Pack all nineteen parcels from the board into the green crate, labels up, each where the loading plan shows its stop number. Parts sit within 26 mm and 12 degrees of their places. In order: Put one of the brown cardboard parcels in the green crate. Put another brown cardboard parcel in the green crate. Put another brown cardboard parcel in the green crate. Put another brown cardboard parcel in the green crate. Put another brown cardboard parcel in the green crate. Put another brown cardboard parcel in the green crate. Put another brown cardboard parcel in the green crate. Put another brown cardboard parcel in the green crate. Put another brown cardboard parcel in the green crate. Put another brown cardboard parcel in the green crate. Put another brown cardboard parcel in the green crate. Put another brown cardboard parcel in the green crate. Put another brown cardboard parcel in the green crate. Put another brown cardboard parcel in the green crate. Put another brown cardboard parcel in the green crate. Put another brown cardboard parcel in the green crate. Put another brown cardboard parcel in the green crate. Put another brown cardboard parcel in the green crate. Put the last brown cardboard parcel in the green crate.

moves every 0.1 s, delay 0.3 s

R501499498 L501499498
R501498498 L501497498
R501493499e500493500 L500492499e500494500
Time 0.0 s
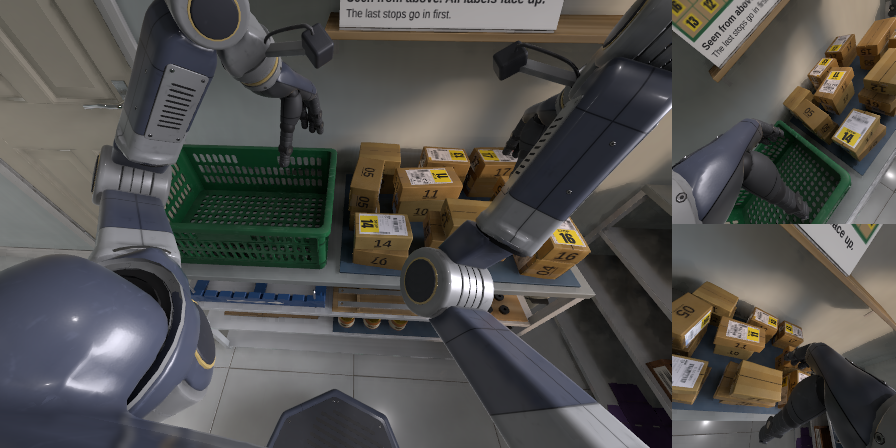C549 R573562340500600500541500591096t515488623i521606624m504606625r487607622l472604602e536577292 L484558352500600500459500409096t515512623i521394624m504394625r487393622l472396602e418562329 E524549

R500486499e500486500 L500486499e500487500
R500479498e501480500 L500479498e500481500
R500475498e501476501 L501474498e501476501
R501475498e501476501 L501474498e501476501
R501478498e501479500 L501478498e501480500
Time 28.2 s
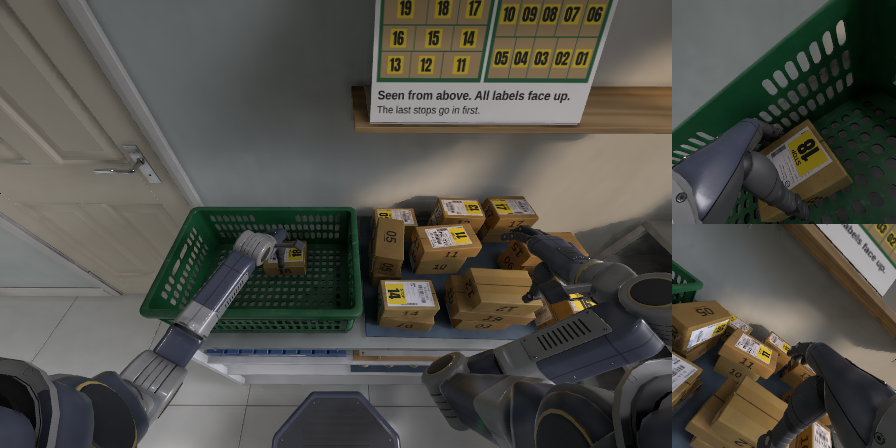C550 R595616321500597524500476597096t515480618i521614619m503615620r487615617l472613596e552630267 L457670365506600503501503400096t515514622i521394624m504395625r487395622l472401605e419624266 E500550

Lt500504498i500499499m500497498r500497498
Lt500502499l500495497
Ll499496498
Ll499496498
Lt500498500
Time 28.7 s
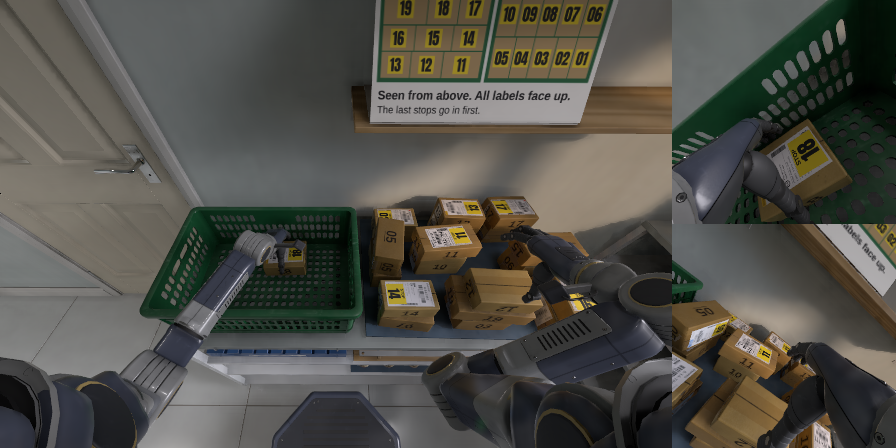C550 R595616321500597524500476597096t515480618i521614619m503615620r487615617l472613596e552630267 L457670365506600502501502400096t515520620i521389621m504389622r487389619l473395602e419624266 E500550

L500500499501500500500
L500500498505500501500l499497498
L500499496510500502500
L500499495513500502500
L500499495514500502500l500500499
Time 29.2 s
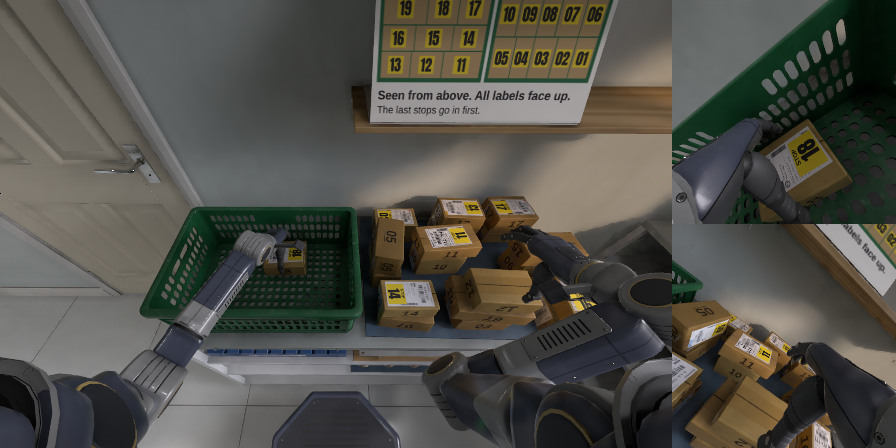C550 R595616321500597524500476597096t515480618i521614619m503615620r487615617l472613596e552630267 L457670365505600504501504400096t515517620i521389621m504388622r487389619l472393600e419625264 E500550

L500499496514499503500l500501500
L501499496512499503500t500497502i500504502m500504502r500503502l500507505
L501500497507500501500t500490504i500512504m500512503r500511503l500510507
L500500498t500489504r500511502
L499500498t500491502i500509502m500510501l501503501
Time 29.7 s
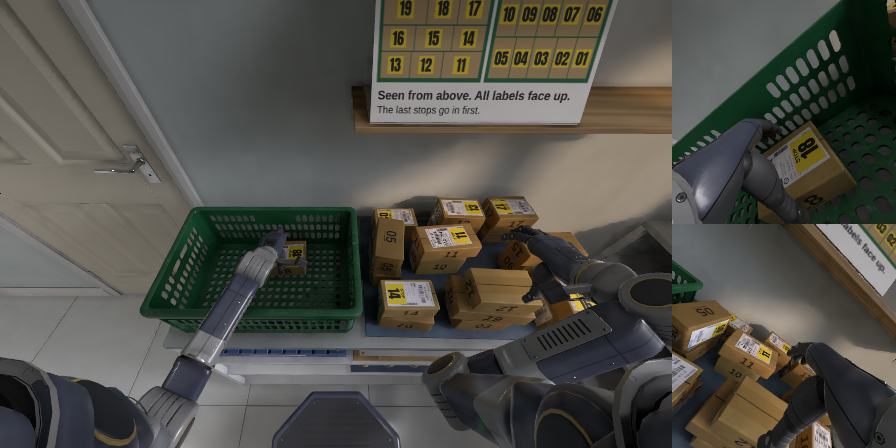C550 R595616321500597525500475597096t515480618i521614619m503615620r487615617l472613596e552630267 L457670364501596528501528404096t515517620i521389621m504388622r487389619l472391599e430631249 E500550

Lt500499501i500497500m500502501r500504500l501502501
L499500504t500498501i500497500m500501500
L500500509t500499500i501500500m500499500r500500501l500500501
L499500512i500503500r500499500
L500500512t500498500i500502500
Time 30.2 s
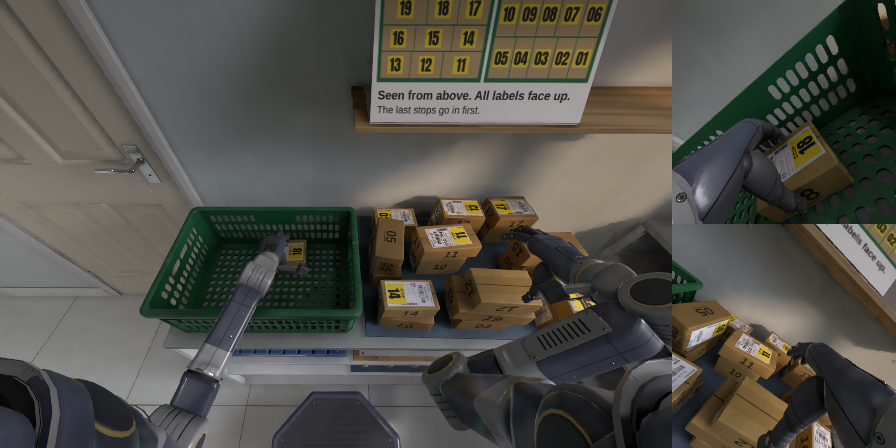C550 R595616321500597524500476597096t515480618i521614619m503615620r487615617l472613596e552630267 L457670364501595531500531405093t515508624i521398625m504401626r487401621l472400605e431631249 E500550

L500499507
hold
hold
R504508500496501500500t500504503i500495503m501495503r500495503l500495504 L500489496t501497501
R509518501491502500500 L498478491t501496501e499500493
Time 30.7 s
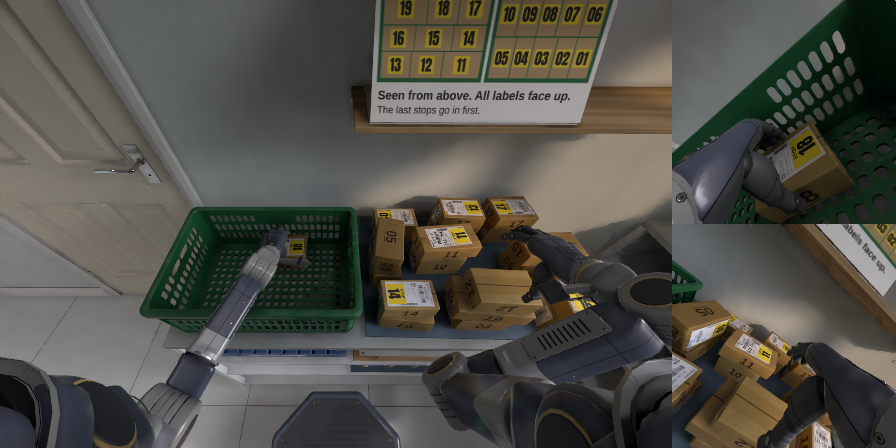C550 R595616321500597524500476597096t515480618i521614619m503615620r487615617l472613596e552630267 L457670369500595531500531405092t515508624i521401625m504401625r487400621l473402606e427630255 E500550

R511522501489502500500t500503502i500495503m500495503r500495503 L490472484500500501500e501502485
R511522500489502500500t500505503i500496503m500495503r500496502l500496503 L481470478t500500499
R511521500489503500500t500506502i500497501m500499500 L473470473499500500500t500501500
R510519501490503499500t500502501m500498501r500498501 L467470470498500500500t500502500e532505473
R506512500t500501500 L465470469e552505481
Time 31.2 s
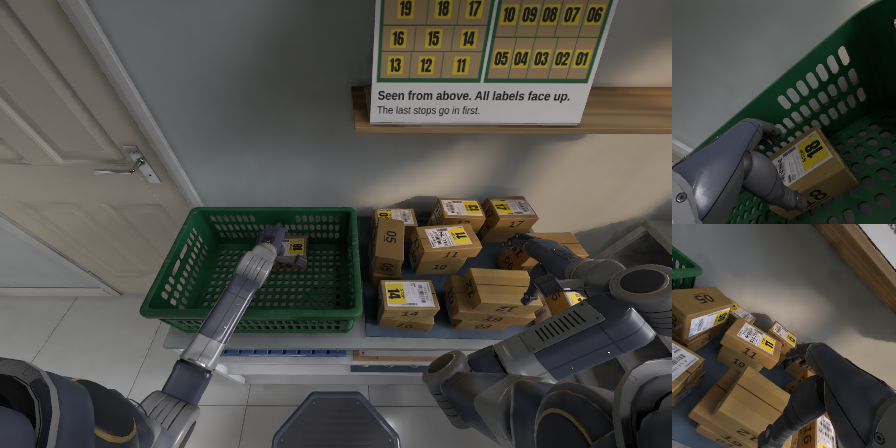C550 R599624321500599512503488599096t515483621i521609623m504610624r487610620l472608600e553629268 L454661364500595531500531405088t515504625i521401625m504401625r487400621l473402606e429631247 E500550

L465470469e554502491
R500500499500500500500 L466470469498500500500e535499499
Ri500504499 L465471466e513499501
L462470467498500500500
L465471469
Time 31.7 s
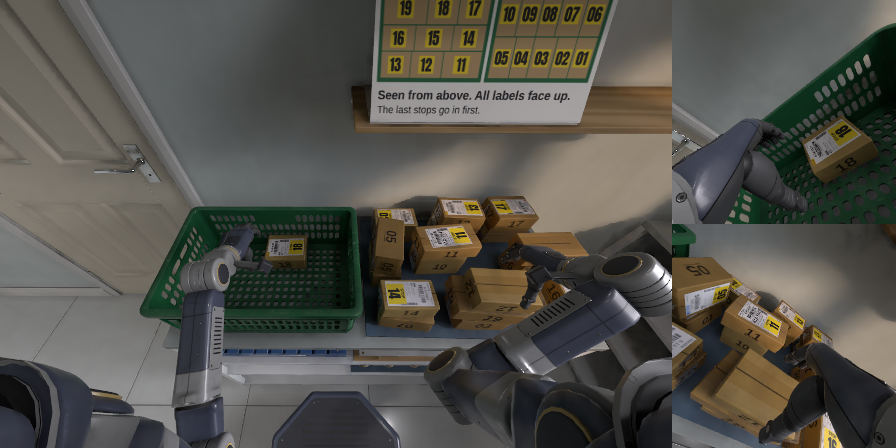C550 R602631321501600500505500600096t515487622i521602625m504607625r487607621l472605602e553629269 L437645349500595530500530405090t515506625i521401625m504401625r487400621l472402606e451633239 E500550

L463471469498500500500
L464470469498500500500e467499502
L465470469498500500500e463498502
L467471471e463497503
L471476476e467495502
